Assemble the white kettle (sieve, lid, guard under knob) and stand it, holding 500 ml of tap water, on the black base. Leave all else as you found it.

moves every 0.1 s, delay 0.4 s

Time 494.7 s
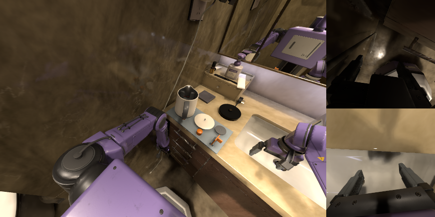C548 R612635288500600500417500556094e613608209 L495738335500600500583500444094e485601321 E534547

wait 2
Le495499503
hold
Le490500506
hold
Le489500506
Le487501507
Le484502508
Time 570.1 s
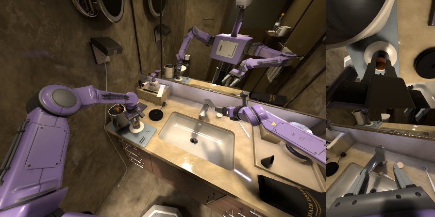C543 R584615367490557581599500512065e625579246 L447653368500600500574501567027e420552303 E507543

L500506500
L500506500
L500506500
L500506500
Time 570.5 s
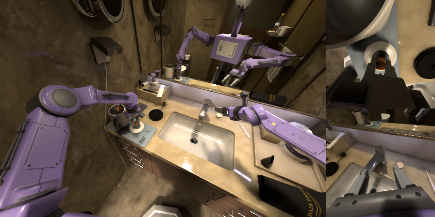C543 R584615367490557581599500512065e625579246 L447654368500600500574501567027e420552303 E507543

L500500500
hold
hold
hold
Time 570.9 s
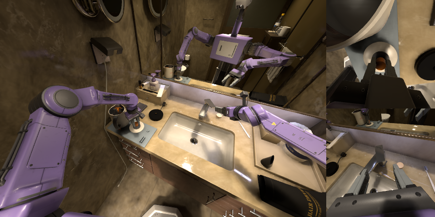C543 R584615367490557581599500512065e625579247 L447655368500600500574500567027e420553304 E507543

hold
hold
L501496499
L501493499
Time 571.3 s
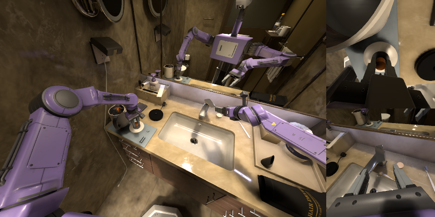C543 R584615367490557581599500512065e625579246 L447655368500600500574501567027e421553303 E507543

hold
L500495500
L500498500
hold
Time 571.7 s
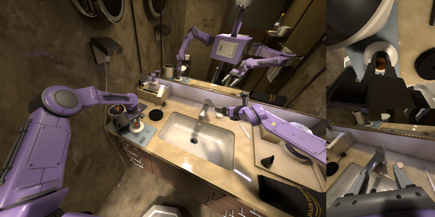C543 R584615367490557581599500512065e625579246 L447655368500600500574501567027e421553304 E507543

hold
hold
L499502500
L499504501
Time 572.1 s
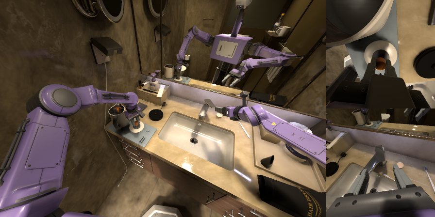C543 R584615367490557581599500512065e625579246 L447653368500600500574501567027e420552303 E507543

L498506501
L499507501
L499507500
L500507500
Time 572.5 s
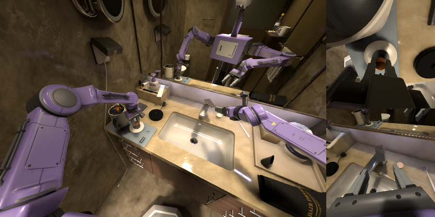C543 R584615367490557581599500512065e625579246 L447653368500600500574501567027e420552303 E507543

L500508500
L500510500
L500498501
hold
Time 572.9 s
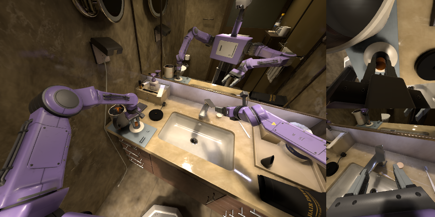C543 R584615367490557581599500512065e625579246 L447655368500600500574500567027e421553304 E507543

hold
hold
hold
hold
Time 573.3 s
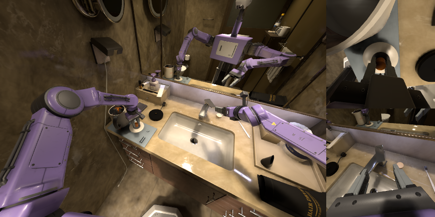C543 R584615367490557581599500512065e625579247 L447656368500600500574500567027e421554304 E507543

L499495500
L499492500
L499492500
hold
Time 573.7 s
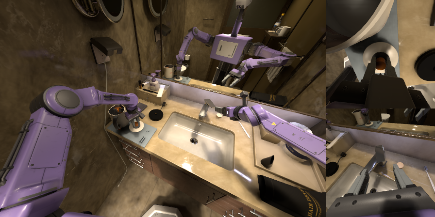C543 R584615367490557581599500512065e625579246 L447655368500600500574501567027e421553304 E507543

hold
hold
hold
L500503500
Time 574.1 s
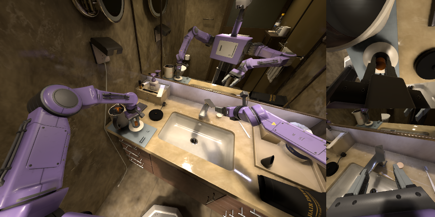C543 R584615367490557581599500512065e625579246 L447654368500600500574501567027e421552303 E507543

L500506500
L500510500
L500510500
hold
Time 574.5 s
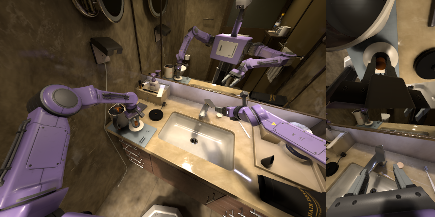C543 R584615367490557581599500512065e625579246 L447653368500600500574501567027e421552303 E507543

hold
hold
L500500500500514500500
L500500500500529499500
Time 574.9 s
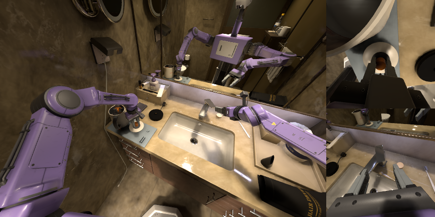C543 R584615367490557581599500512065e625579246 L447656368500600500574501567027e421554304 E507543

L500501500500547499500e484510500
L500501500500557500500
L500502499500564500500
L500502499500566500500
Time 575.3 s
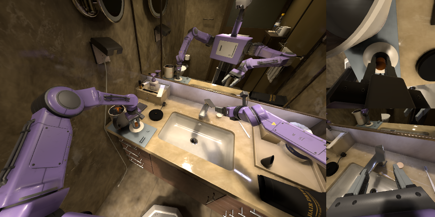C543 R584615367490557581599500512065e625579246 L447657368500600500578500562027e421554304 E507543

L500502499500567500500e482517500
L500502499500568500500
L499502499499568500500
L499502500500568500500
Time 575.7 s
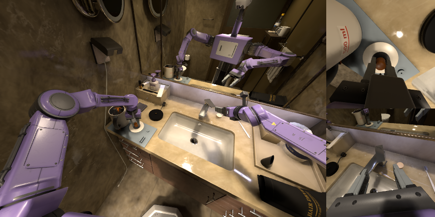C543 R584615367490557581599500512065e625579246 L447657368500600500600500502027e416557304 E507543

L499502500500567500500
L499502500500567500500e489515499
L499502500500567500500
L499502500500568500500
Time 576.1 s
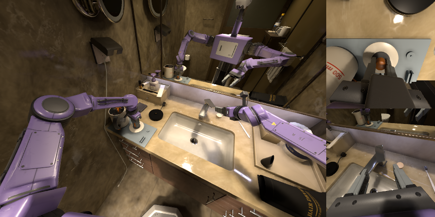C543 R584615367490557581599500512065e625579246 L447657368500600500573500431027e411562304 E507543

L499502500500568500500e491515499
L499502500500568500500
L499502500500567500500
L499502500500567500500
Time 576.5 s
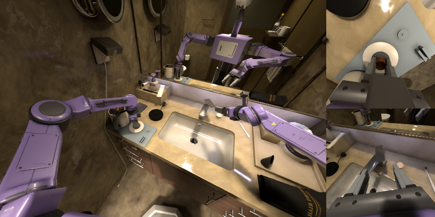C543 R584615367490557581599500512065e625579247 L447657368500600500504500400027e407566303 E507543

L499502500500567500500e495512499
L500502500500566500500
L500502500500560500500
L500502500500551500500e496511499
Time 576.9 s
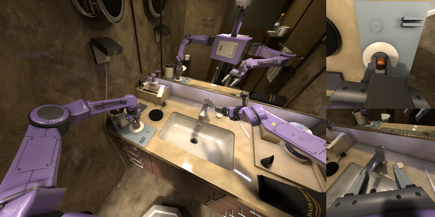C543 R584615367490557581599500512065e625579247 L447657368500600500432500426027e404571303 E507543

L500502500500533500500
L500502500500517500500
hold
hold
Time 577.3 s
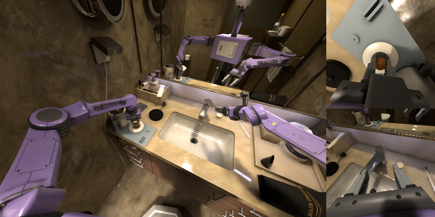C543 R584615367490557581599500512065e625579247 L447657368500600500400500491027e403573303 E507543

hold
L500502500500485500510
L500501500500469500500
L500501500500450500500
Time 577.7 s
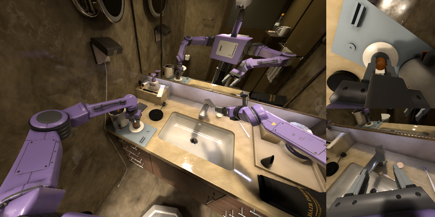C543 R584615367490557581599500512065e625579247 L447657368500600500401500513027e402576302 E507543

L500499500500439500500e504490501
L500499499500433500500
L500499500500431500500
L500499500500430500500e506489502
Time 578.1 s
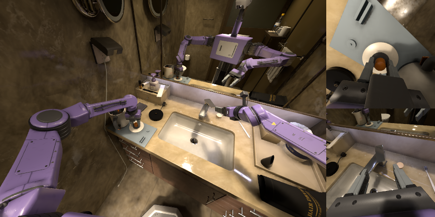C543 R584615367490557581599500512065e625579246 L447657368500600500400500493037e402575302 E507543

L500500500500430500500
L500500500500430500500
L500500500500430500500e509488502
L500499500500430500500
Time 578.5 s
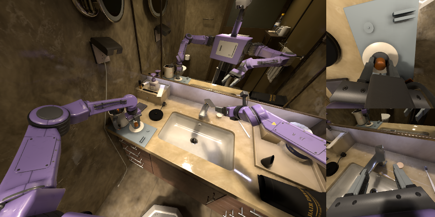C543 R584615367490557581599500512065e625579246 L447657368500600500432500426037e404571303 E507543

L500499500500430500500
L500499500500429500500e510487501
L500500500500429500500
L500500500500430500500
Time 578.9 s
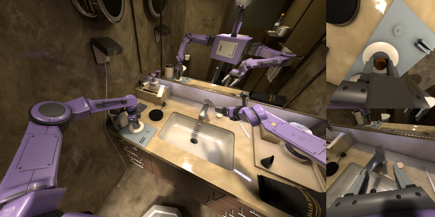C543 R584615367490557581599500512065e625579246 L447657368500600500506500400037e406567303 E507543

L500500500500430500500
L500500500500430500500e515487501
L500499500500430499500
L500500500500430499500
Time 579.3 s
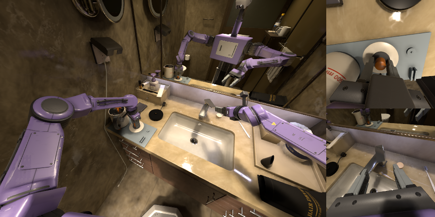C543 R584615367490557581599500512065e625579246 L447657368500600500577500436037e410563304 E507543

L500500500500430500500
L500500500500430500500e519489501
L500499500500430500500
L500499500500430500500
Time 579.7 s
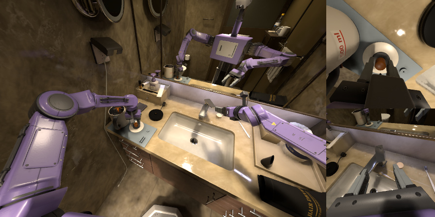C543 R584615367490557581599500512065e625579246 L447657368500600500599500512037e415558304 E507543

L500499500500430500500
L500500500500430500500e522492500
L500500500500431500500
L500500500500438500500
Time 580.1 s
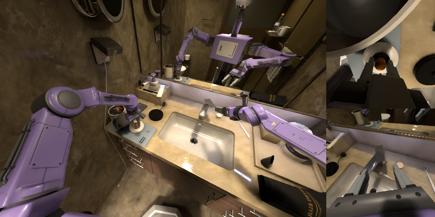C543 R584615367490557581599500512065e625579246 L447657368500600500560500580037e421554304 E507543

L500500500500448500500
L500500500500466500500
hold
hold
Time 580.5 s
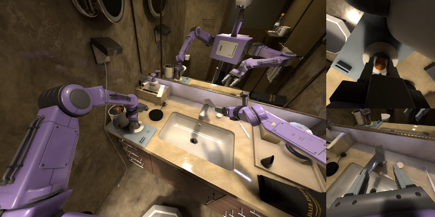C543 R584615367490557581599500512065e625579246 L447657368500600500484500599037e429551304 E507543

L499500500500499500464
hold
hold
hold
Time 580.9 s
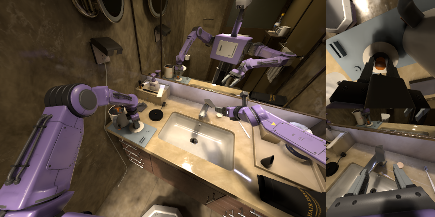C543 R584615367490557581599500512065e625579246 L447657368500600500448500585037e434550304 E507543

L500500499500503500500
L500500499500515500500
L500501500500530500500e487504501
L500502500500548500500
L500502500500560500500
L500503500500567500500
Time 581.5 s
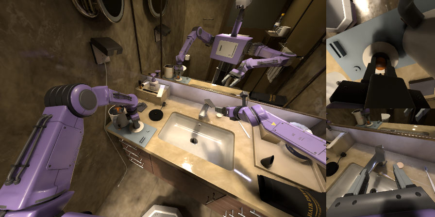C543 R584615367490557581599500512065e625579246 L447657368500600500448500586027e434550304 E507543

L500503500500569500500e477510501
L500504500500570500500
L500504500500570500500
L500504500500571500500
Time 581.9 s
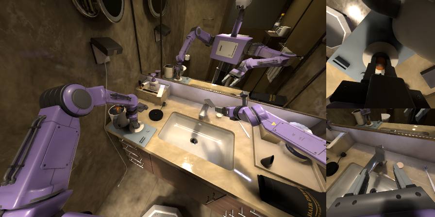C543 R584615367490557581599500512065e625579247 L447657368500600500491500600027e429551304 E507543

L500503500499571500500e478515500
L500503500499571500500
L500503500499570500500
L500503500499570500500
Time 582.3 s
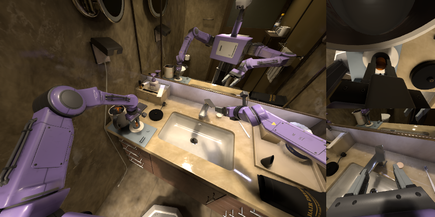C543 R584615367490557581599500512065e625579247 L447657368500600501565500576027e422554305 E507543

L500503500500571500500e483517500
L500503500500571500500
L500503500500571500500
L500503500499570500500
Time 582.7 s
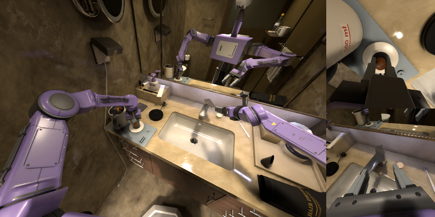C543 R584615367490557581599500512065e625579247 L447657368500600500600500506027e415558304 E507543

L500503500500570500500e488517499
L500503500500571500500
L500503500500571500500
L500503500500571500500
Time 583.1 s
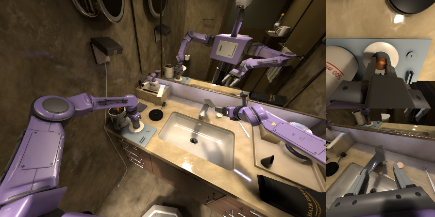C543 R584615367490557581599500512065e625579247 L447657368500600500573500431027e410563304 E507543

L500503500500570500500e493516500
L500503500500570500500
L500503500500571500500
L500503499500571500500
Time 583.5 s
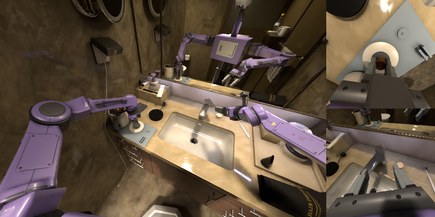C543 R584615367490557581599500512065e625579247 L447657368500600500501500400027e406567303 E507543

L500503499500570500500e493515498
L500503499500563500500
L500503499500553500500
L500503499500534500500
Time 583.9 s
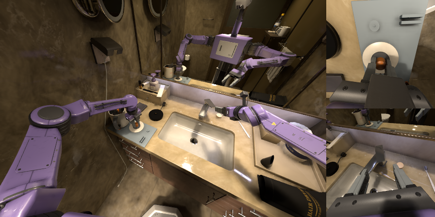C543 R584615367490557581599500512065e625579247 L447657368500600500428500430027e404572303 E507543

L500503499500518500500
hold
hold
hold
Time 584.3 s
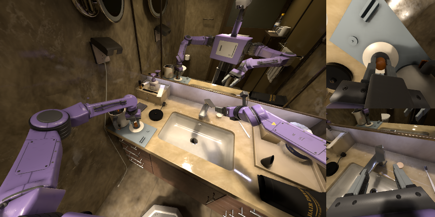C543 R584615367490557581599500512065e625579246 L447657368500600500400500497027e402575302 E507543

L500502499499485500510
L500502499499469500500
L500500500500451500500e503493501
L500498500500440500500
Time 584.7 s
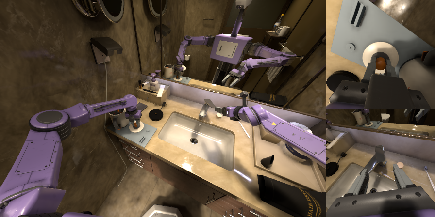C543 R584615367490557581599500512065e625579247 L447657368500600500401500513027e402576302 E507543

L500497500500433500500
L500498500500430500500e506488502
L500498500500430500500
L500499500500430500500
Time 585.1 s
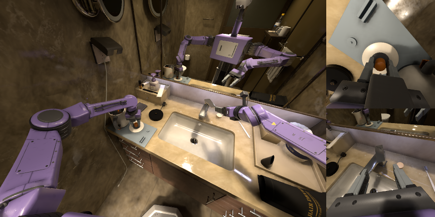C543 R584615367490557581599500512065e625579246 L447658368500600500401500485037e403574302 E507543

L500500499500430500500e506488501
L500499500500430500500
L500500500500430500500
L500500500499430500500
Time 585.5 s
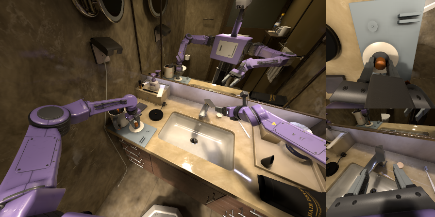C543 R584615367490557581599500512065e625579246 L447657368500600500440500420037e404571303 E507543

L500500500500429500500e511486501
L500499500500429500500
L500499500500430500500
L500499500500430500500e512488501
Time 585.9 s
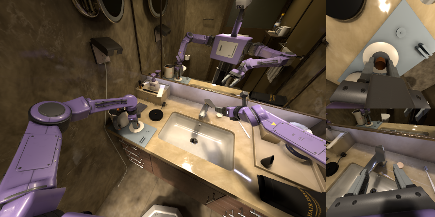C543 R584615367490557581599500512065e625579246 L447657368500600500516500401037e407566303 E507543

L500500500500430500500
L500500500500430500500
L500500499500430500500
L500500500500430500500e518487500
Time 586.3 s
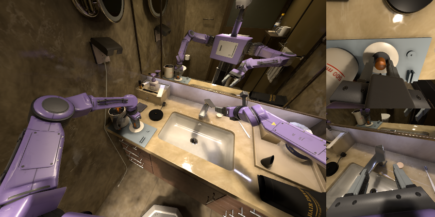C543 R584615367490557581599500512065e625579246 L447657368500600500583500444037e411561304 E507543

L500500500500430500500
L500500500500430500500
L499500500500430500500
L500499500500430500500e520490499
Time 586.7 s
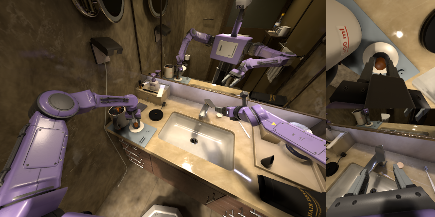C543 R584615367491557581599500512065e625579246 L447657368500600500598500522037e416557304 E507543

L500499500500430500500
L500499500500431500500
L500500500500438500500
L500500500500448500500
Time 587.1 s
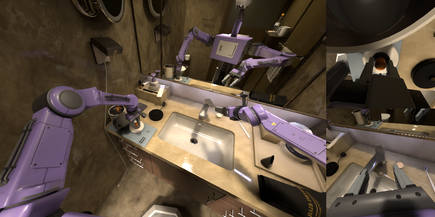C543 R584615367491557581599500511065e625579246 L447657368500600500552500586037e423553304 E507543

L500500500500466500500
hold
hold
L499500500500499500464
